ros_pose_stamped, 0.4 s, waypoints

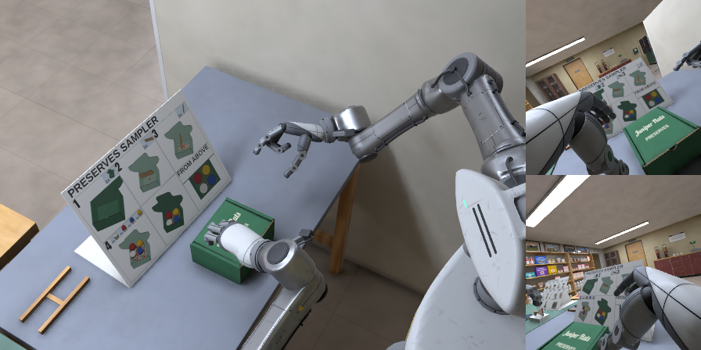R 679 -280 180, 5 87 -48, 88 20 44, 53, tips 11 4 134, 16 99 136, 7 47 80, -11 43 71. L 575 -21 188, 35 -15 -92, -94 -9 -34, 79, tips 11 -3 134, 25 -98 136, 7 -99 136, -11 -100 132. Base. Camera 15 552 1354, 42 -50 -76, -77 -64 0
right_pose: {position: {x: 0.6791, y: -0.2799, z: 0.1797}, orientation: {x: -0.449, y: -0.735, z: -0.447, w: 0.240}}
right_gripper: {position: 0.0526}
right_thumb: {thumb_x: 0.0109, thumb_y: 0.0040, thumb_z: 0.1344}
right_index: {index_x: 0.0159, index_y: 0.0986, index_z: 0.1357}
right_middle: {middle_x: 0.0070, middle_y: 0.0471, middle_z: 0.0804}
right_ring: {ring_x: -0.0108, ring_y: 0.0433, ring_z: 0.0715}
left_pose: {position: {x: 0.5753, y: -0.0210, z: 0.1876}, orientation: {x: -0.716, y: 0.670, z: -0.184, w: 0.066}}
left_gripper: {position: 0.0794}
left_thumb: {thumb_x: 0.0108, thumb_y: -0.0031, thumb_z: 0.1341}
left_index: {index_x: 0.0248, index_y: -0.0984, index_z: 0.1357}
left_middle: {middle_x: 0.0067, middle_y: -0.0990, middle_z: 0.1358}
left_ring: {ring_x: -0.0109, ring_y: -0.0995, ring_z: 0.1316}
base: {forward: 0.0000, left: 0.0000, turn_left: 0.000}

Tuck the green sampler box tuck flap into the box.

finished: true
